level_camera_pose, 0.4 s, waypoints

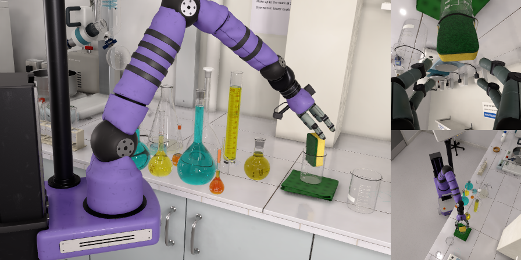R 406 397 1231, 68 72 9, -13 1 99, 72, tips 19 -44 147, 18 44 147, -18 44 146, -18 -44 147. Camera 601, 2 33 94, 100 -5 0
R601599558568572509487501599072t500500500i500500500m500500500r500500500

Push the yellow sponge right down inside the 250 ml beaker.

R603599558561579508486500599072i500501500
